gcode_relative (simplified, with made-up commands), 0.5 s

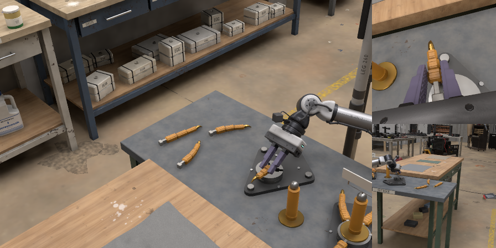R 841 -324 940, 72 -32 -61, -40 -92 1, 21. Base. Camera 1889 -35 1875, -72 -38 -58, -43 90 -6

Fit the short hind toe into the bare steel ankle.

G91 G1 X4.7 Y-9.8 Z-5.5 A0.5 B0.1 C0.5 S0.3
